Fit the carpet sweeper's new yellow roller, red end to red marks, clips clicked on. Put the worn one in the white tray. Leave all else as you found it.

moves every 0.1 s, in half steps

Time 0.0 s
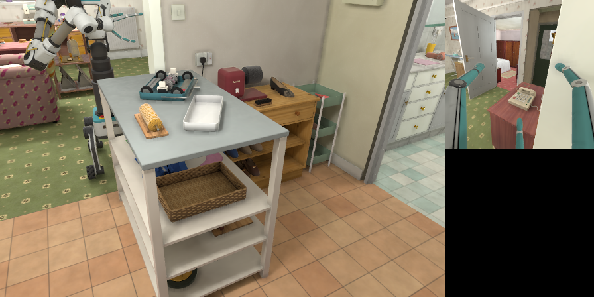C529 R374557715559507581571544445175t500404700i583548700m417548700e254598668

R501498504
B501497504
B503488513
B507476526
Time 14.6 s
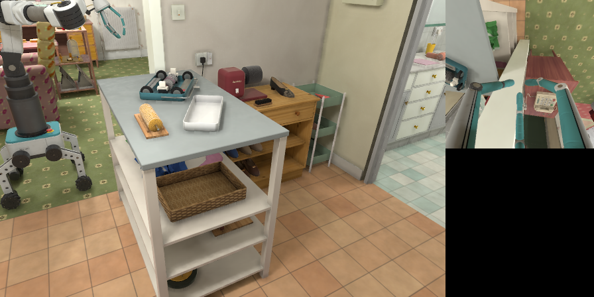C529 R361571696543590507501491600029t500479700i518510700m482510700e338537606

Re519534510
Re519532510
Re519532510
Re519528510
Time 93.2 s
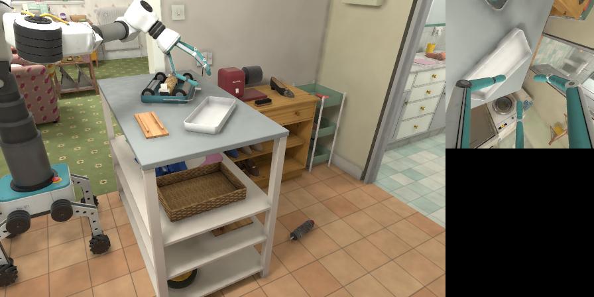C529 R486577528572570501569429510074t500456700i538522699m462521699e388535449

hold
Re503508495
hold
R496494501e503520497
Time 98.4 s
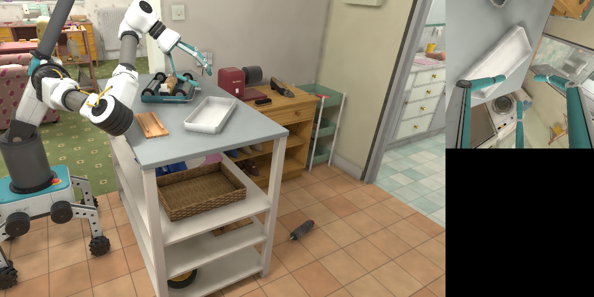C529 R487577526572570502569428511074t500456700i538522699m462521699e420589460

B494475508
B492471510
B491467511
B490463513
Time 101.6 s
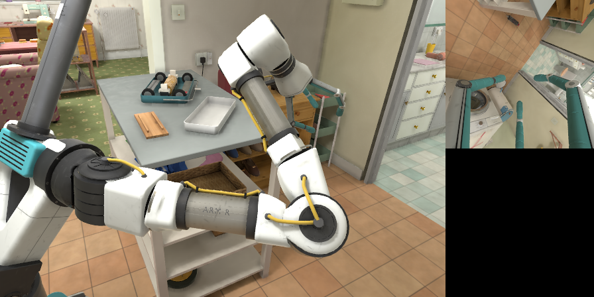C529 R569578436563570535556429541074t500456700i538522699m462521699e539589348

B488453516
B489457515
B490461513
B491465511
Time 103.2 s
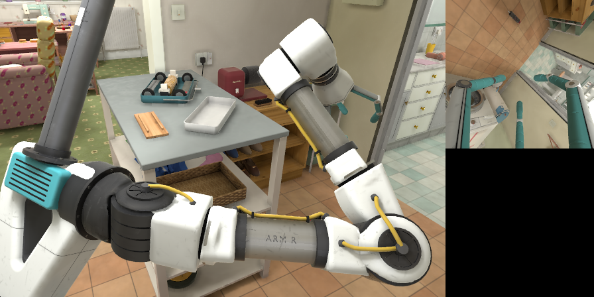C529 R585578426560570539553428545074t500456700i538522699m462521699e564589335

B500499501
B502495504
B504490508
B507484512
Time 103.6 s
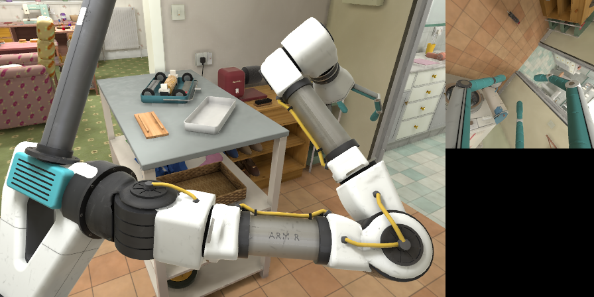C529 R587578429559570540552428546074t500456700i538522699m462521699e566589336

B509479515
B511474519
B514470523
B516465527
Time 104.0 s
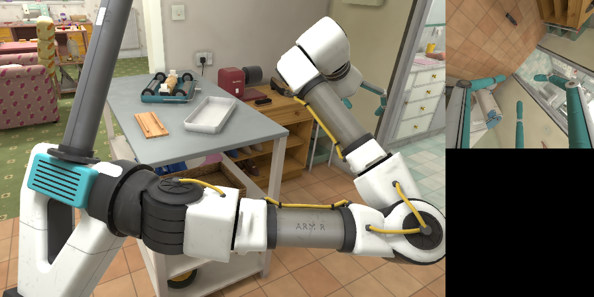C529 R594578438557570544549429549074t500456700i538522699m462521699e577590343

B518461531
B520456534
B522452537
B523449539
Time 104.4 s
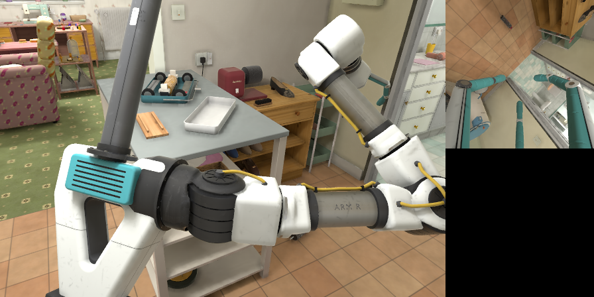C529 R603578457552570550544429554074t500456700i538522699m462521699e596590360

B525446542
B527443544
B528440546
B529438548
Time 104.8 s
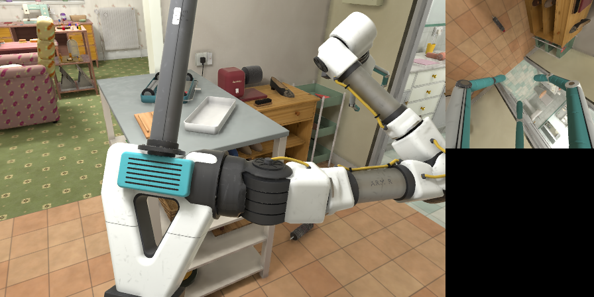C529 R613578481545570556536429560074t500456700i538522699m462521699e618590384

B530436550
B531435551
B531434552
B532433552
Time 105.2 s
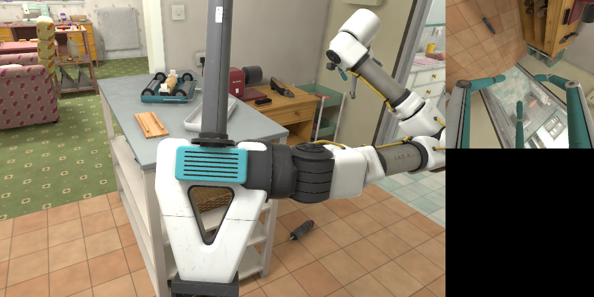C529 R619578510535570562526429565074t500456700i538522699m462521699e639590415

B532433552
B532433552
B531434551
B530435550
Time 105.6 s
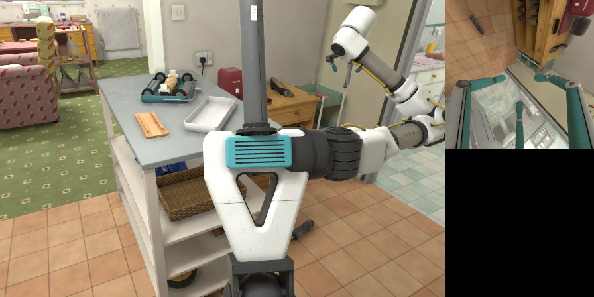C529 R621578540525570567516429568074t500456700i538522699m462521699e655589450

B530437549
B529438548
B528440547
B527443545
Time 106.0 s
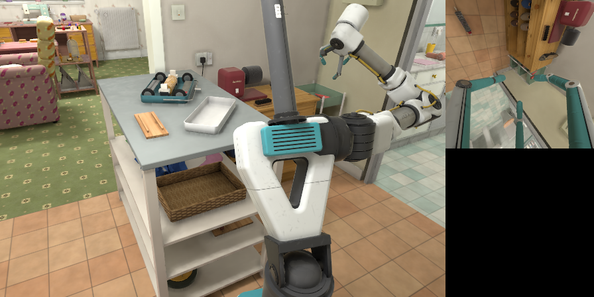C529 R618578568515570570506429570074t500456700i538522699m462521699e665589484

B525446542
B523449539
B522452537
B520456534
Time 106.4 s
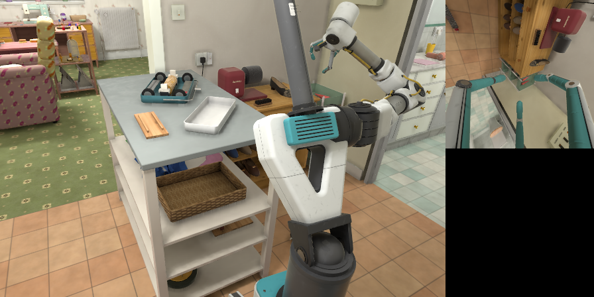C529 R613578590507570571498429570074t500456700i538522699m462521699e670589514

B518461530
B516465527
B513470524
B511475520
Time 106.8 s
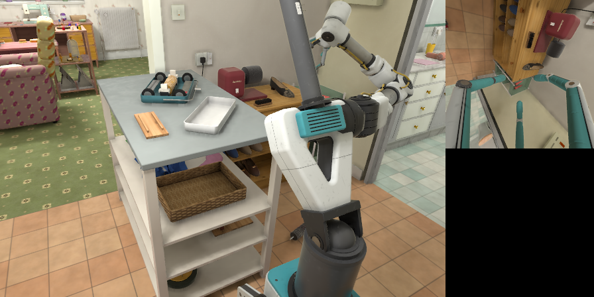C529 R608578605501570572492429570074t500456700i538522699m462521699e671589534

B509480515
B507484512
B504489508
hold
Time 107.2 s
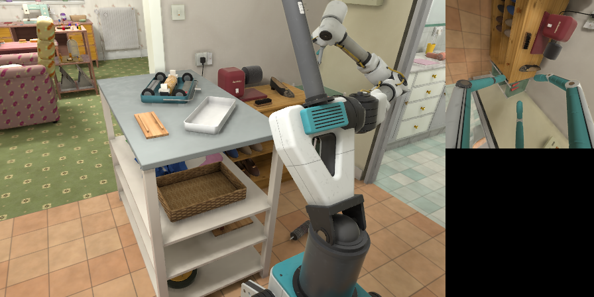C529 R606578610499570572490429569074t500456700i538522699m462521699e671589544

hold
hold
hold
hold
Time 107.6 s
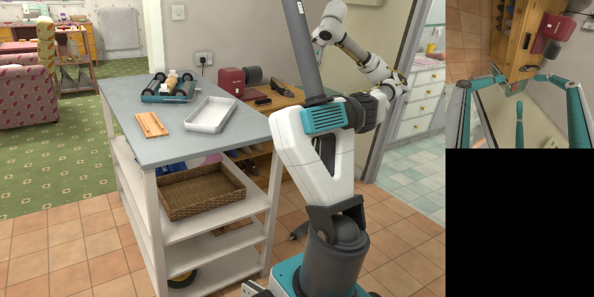C529 R605578610499570572490428569074t500456700i538522699m462521699e671589544

hold
R500520498498498499500e524502480
R500544500e539496464
R500580500493494497500
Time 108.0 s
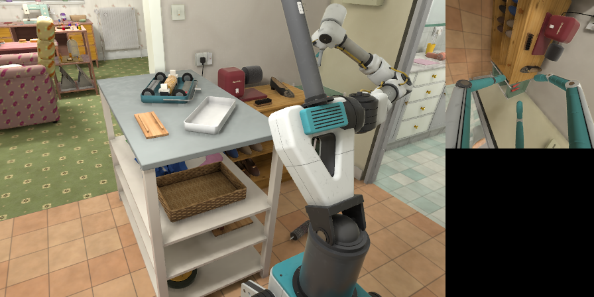C529 R606582610499570571489429570074t500456700i538522699m462521699e673589541

R502606500491492496500
R501624498488490494500
R501630498488490494500
R501630496488490494500
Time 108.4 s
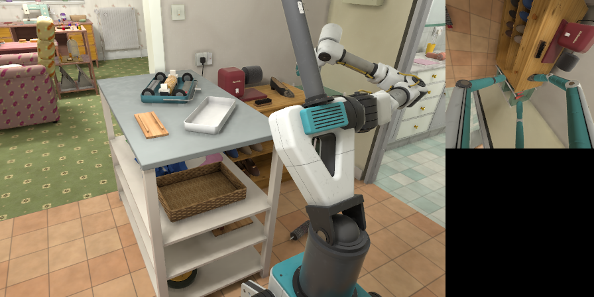C529 R606604610498575566483434573074t500456700i538522699m462521699e683590532

R501630494489490496500
R503630493489490496500
R504630491489490496500
R504630489489490496500
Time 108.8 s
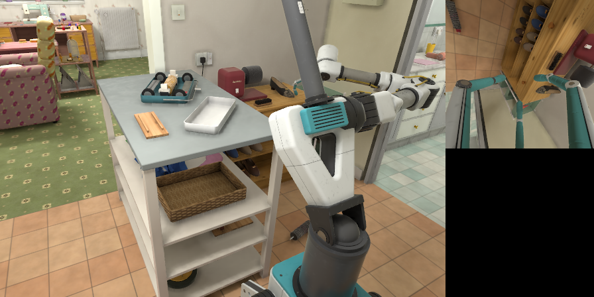C529 R607627609496579561477440577074t500456700i538522699m462521699e689589524

R505630486489490496500
R505630486489490496500
R507630484489488496500
R508630482489488496500
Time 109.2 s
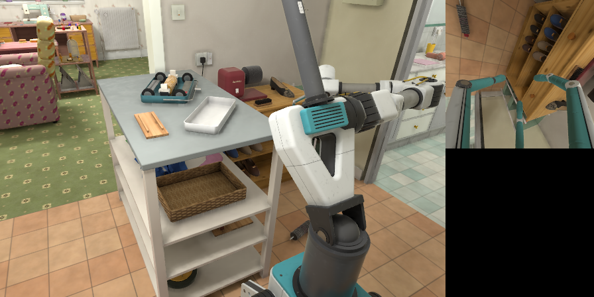C529 R607650607494583555471446579074t500456700i538522699m462521699e691588520

R508630482489488496500
R508630480491490496500
R507630478491490496500
R509628475489490496500
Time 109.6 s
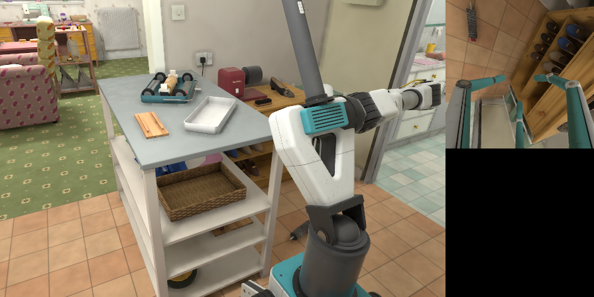C529 R609674603493587550465451580074t500456700i538522699m462521699e691590520

R508628473489488496500
R510628473489488496500
R510628471489488498500
R512626471489490498500
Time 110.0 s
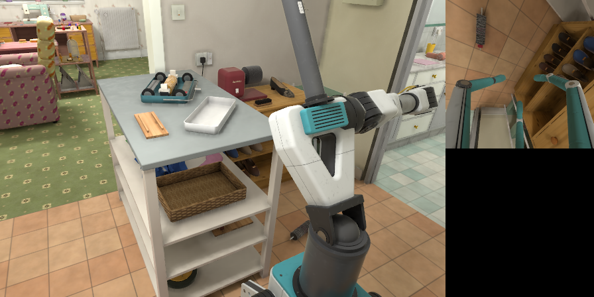C529 R610696598491590543459457580074t500456700i538522699m462521699e690596522

R513626468489490498500
R513626466491490498500e483548514
R512626464491488498500
R512626464491488498500
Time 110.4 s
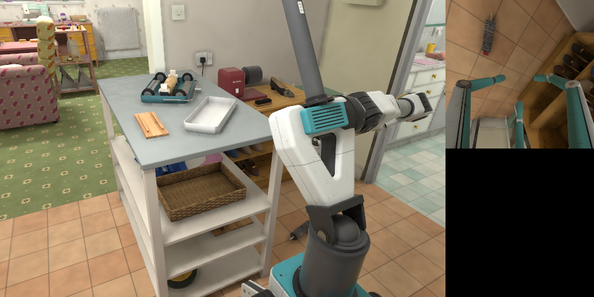C529 R612719593490592537453463580074t500456700i538522699m462521699e687603524

R514626462489488498500
R515626459489488498500
R515624459491490498500
R517622457492490500500
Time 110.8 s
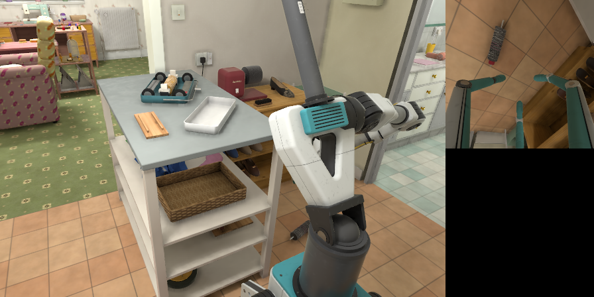C529 R615741586489594531447468579074t500456700i538522699m462521699e684613525

R516622455492490500500
R516622455490488500500e470566503
R516622453490488500500
R518622453492488500500
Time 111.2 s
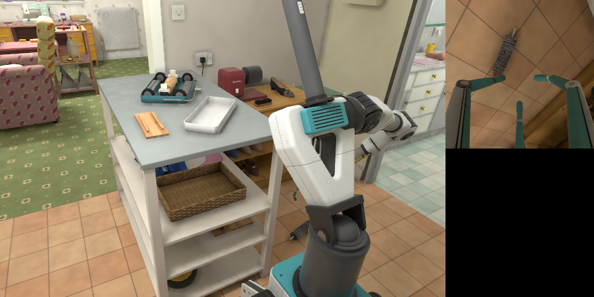C529 R618763578486596524442472577074t500456700i538522699m462521699e680624525

R517618451491488498500
R518610453492490500500
R515596458492492500500
R514578464494494499500
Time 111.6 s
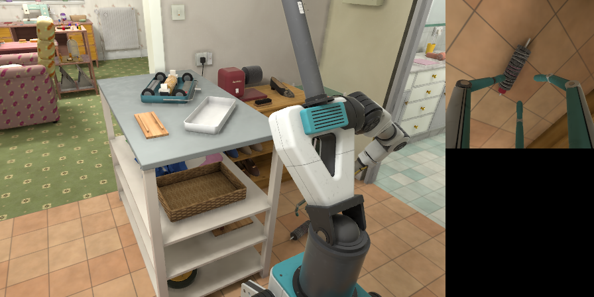C529 R620782570485597518438476575074t500456700i538522699m462521699e675635523

R508558473496494499500
R507534484
R503514493
hold
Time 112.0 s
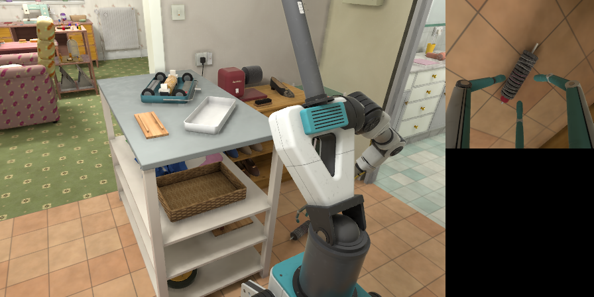C529 R621788567485597517436478574074t500456700i538522699m462521699e672641522

hold
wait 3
R500494500
hold
hold
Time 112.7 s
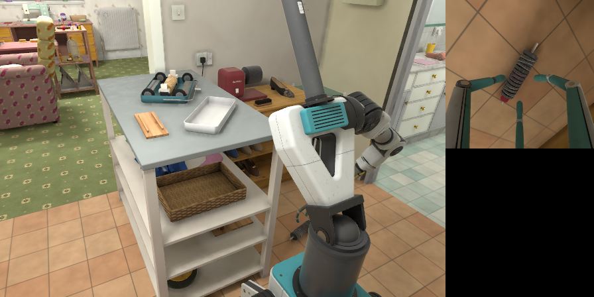C529 R621788567485597517436478574074t500456700i538522699m462521699e672640522

hold
R491526504
R483554508502500500500
R479570509e438564500
R486566509e438558500
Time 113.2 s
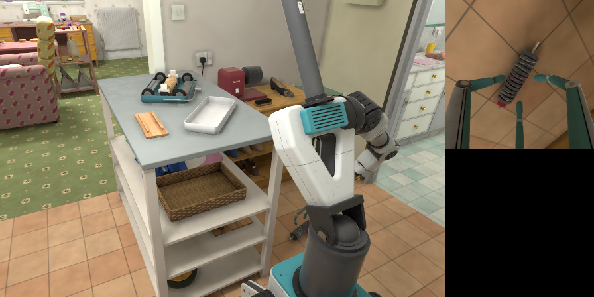C529 R619795568485597517436478573074t500456700i538522699m462521699e666647521

R490552509e445548503
R493542506e453538501
R497524503
R499510502
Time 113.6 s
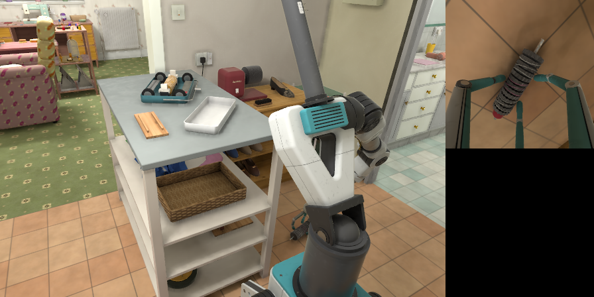C529 R618804570485597517436477573074t500456700i538522699m462521699e659653521

hold
Rt500503500i498499500m502499500
Rt500508500i493496500m507496500
Rt500512500i490494500m510494500
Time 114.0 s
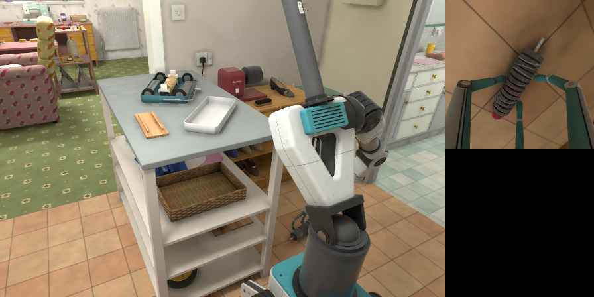C529 R618804570485597517436477573068t500460700i535520699m465520699e658653521

Rt500499500i490494500m510494500
Ri490493500m510494500
Rt500502499i495496500m505496500
Rt500517497i488492496m512492496
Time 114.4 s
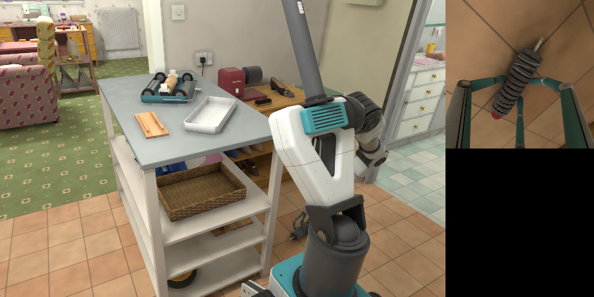C529 R618804570485597517436477573055t500458700i525516700m475516700e658653521

Rt500531493i474484490m526484490
Rt500539489i464477483m536477483
R500498498i470477485m530477485
R500498500i479478489m521478489
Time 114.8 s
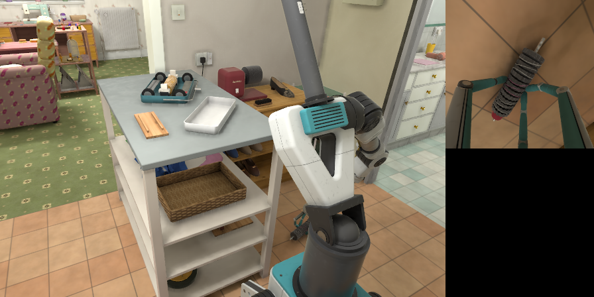C529 R618804570485597517436477573035t500462699i506516694m494516694e658654521

R500500500
hold
hold
R500498498
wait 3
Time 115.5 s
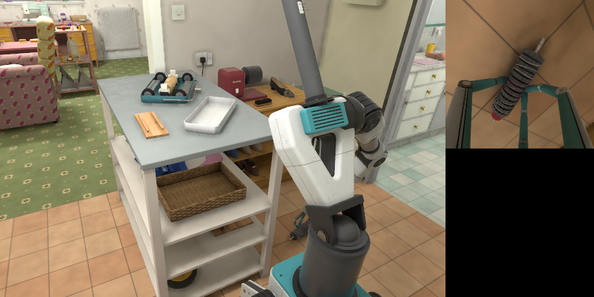C529 R618805570485597517436477573035t500462699i505516694m494516694e658654521

R500492498
R500486498
R500474498
R500464500
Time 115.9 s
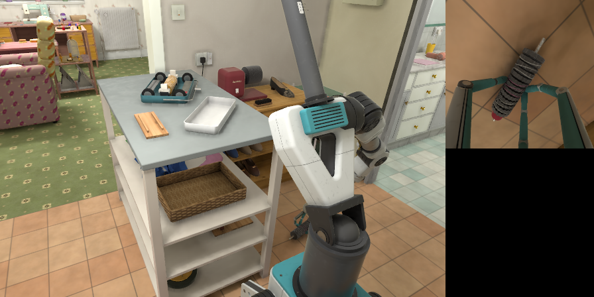C529 R618803570486597517436477573035t500462699i505516694m494516694e659653522

R500454498
R500444498
R500432498
R501426498
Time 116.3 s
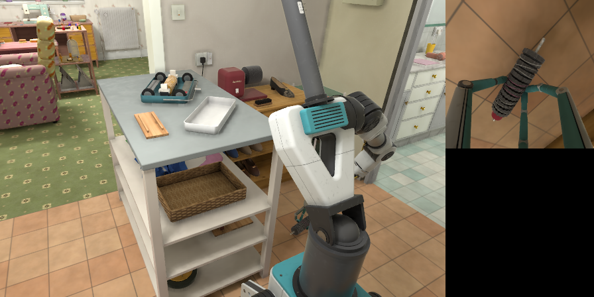C529 R618793570486597518436477573035t500462699i505516694m494516694e665647522

R500422498
R500424498
R500444498
hold
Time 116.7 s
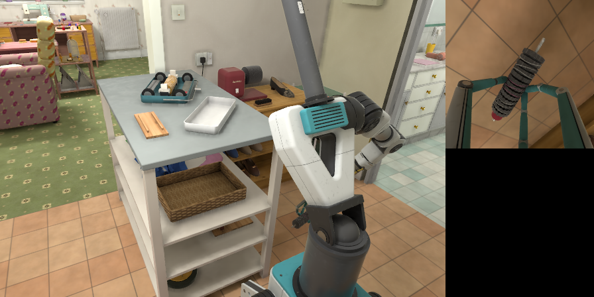C529 R618783570486597518436477573035t500462699i505516694m494516694e672638524

hold
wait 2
R500494500
R499488502
R497478503e497494495
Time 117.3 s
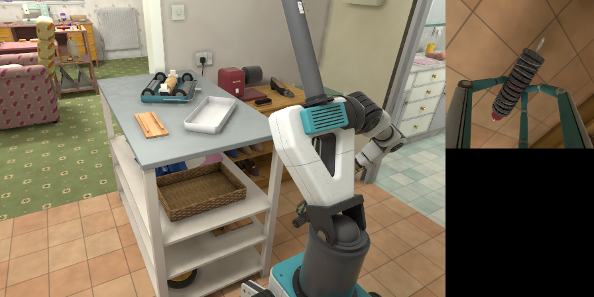C529 R618782570485597517436477573035t500462699i505516694m494516694e672637524

R497466505502500500500e499486486
R497454503e497478480
R499444502502502500500e499468478
R497434503e501460477
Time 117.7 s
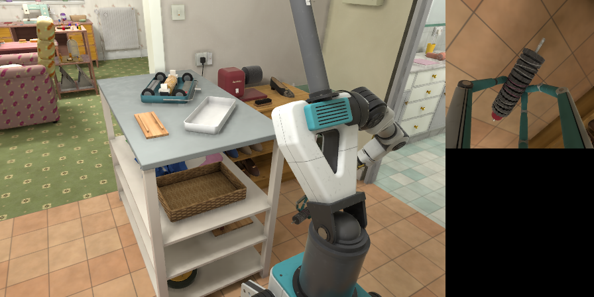C529 R617775571485597518436476573035t500462699i505516694m494516694e673633521

R499430502e501456479
R498436500500500500500e498458482
R500442498e496460482
R500444500e494460483
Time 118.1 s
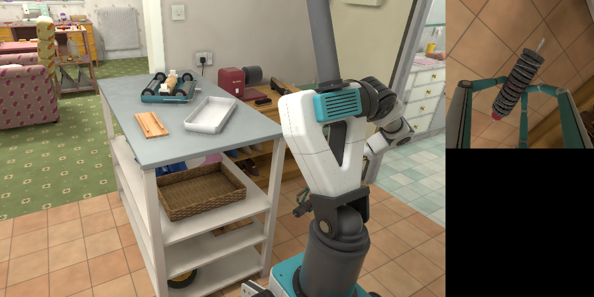C529 R617765572485597519437476574035t500462699i505516694m494516694e674625517

R500442498502500500500e494458483
R500440498e494456483
R500440498e494456483
R500444498e492458483
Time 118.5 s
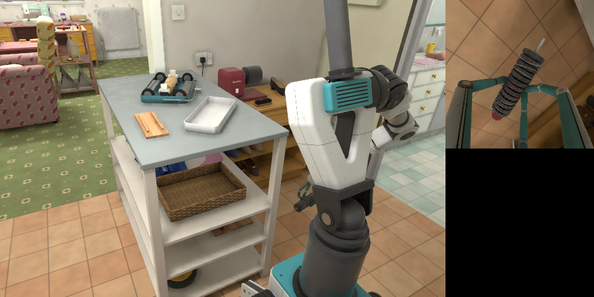C529 R617755572485597520437475573035t500462699i505516694m494516694e674617514

R500446498e491460486
R501448496e491460486
R500446498e491460486
R499446496e491460486
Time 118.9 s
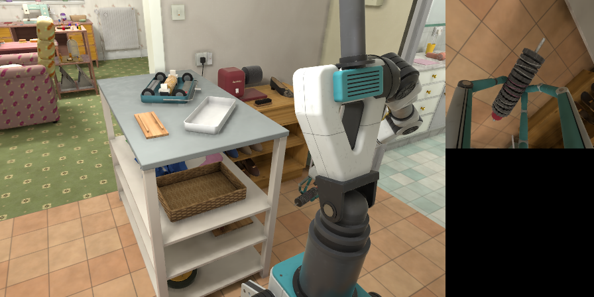C529 R617746572485597520437475573035t500462699i505516694m494516694e673610511

R501446496e491460486
R501448496e488460484
R501444496498500500500e488458484
R503442495e490458484
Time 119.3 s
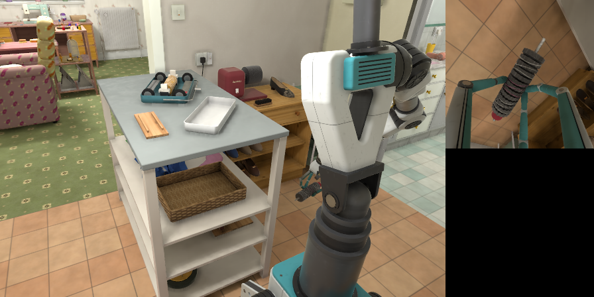C529 R617738572485597519437476573035t500462699i505516694m494516694e672603508

R501444496e488458484
R501446494500500498500e488460484
R501446494e488462484
R501446496500500498500e490462484
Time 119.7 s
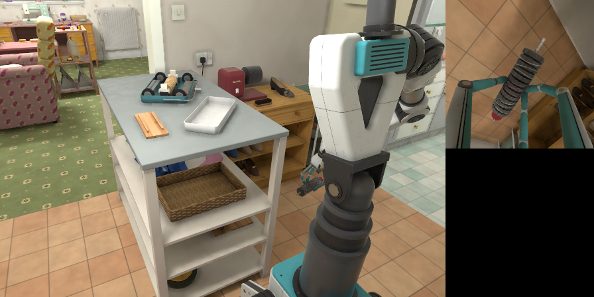C529 R617729571485597519437476574035t500462699i505516694m494516694e671595505

R501452496e488466482
R501456494e483470481
R503464495e479474482
R503476493e482486484
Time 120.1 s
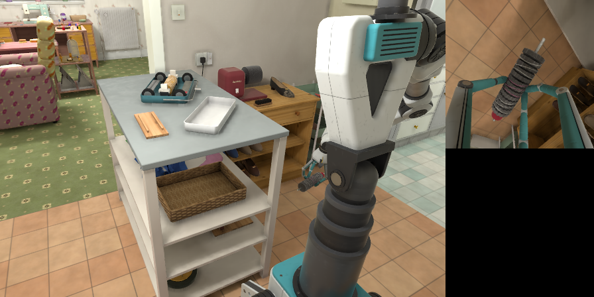C529 R617722570485597518436477574035t500462699i505516694m494516694e669590502

R503488495500500498500e487500489
Re492506494
hold
R498492500500500500500
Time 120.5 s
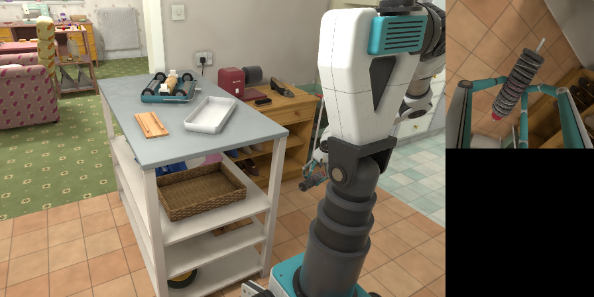C529 R618721570486597518436477574035t500462699i505516694m494516694e667589500

hold
hold
R500490498
R500470498502500500500
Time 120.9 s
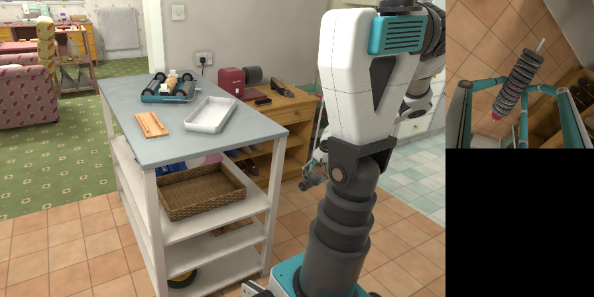C529 R618721570486597518436477574035t500462699i505516694m494516694e667589500

R498446499504500501500
R497420497506500501500
R493400496511500502500
R492382494517500502500
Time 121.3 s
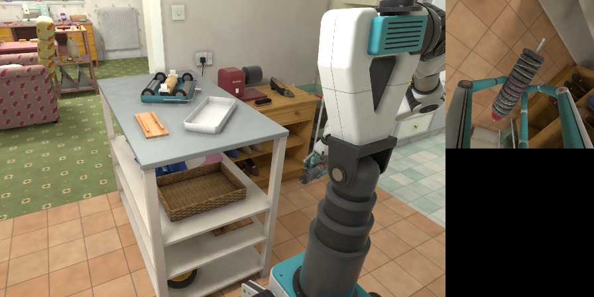C529 R617708570486596522436474573035t500462699i505516694m494516694e675584499

R490370492523502503500
R490364492525502502500
R488362493525502502500
R486360495521502501500
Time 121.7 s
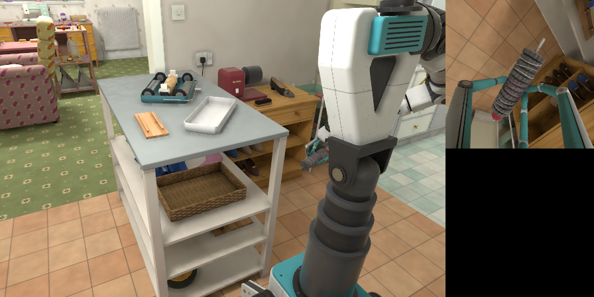C529 R616685570485592536438463569035t500462699i505516694m494516694e688574495

R484362493515500503500
R483360496
R481362496
R479360497496498501500
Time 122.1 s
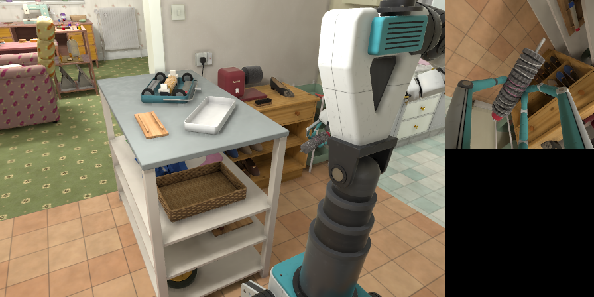C529 R613662570484590540438459567035t500462699i505516694m494516694e695562495

R477362497492498500500
R475362498485496499500
R472362496483492498500e502440526
R470362495481490498500
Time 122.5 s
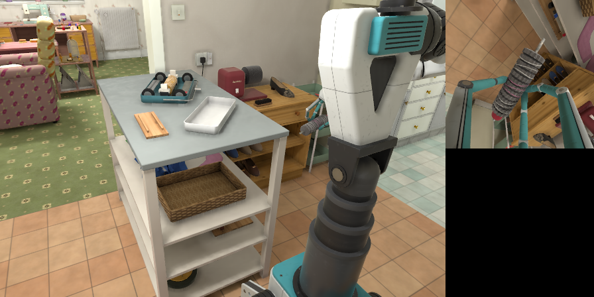C529 R608639569483593533436465568035t500462699i505516694m494516694e697552499

R466362496481488498500
R464364494484486500500
R457366494485484499500
R453368491487484499500
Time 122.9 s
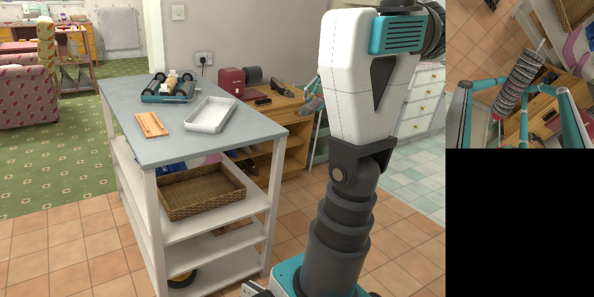C529 R602617568481596522430471566035t500462699i505516694m494516694e695546504

R445372486490484500500
R436378482492482500500
R427384478494482501500
R416394472496480501500
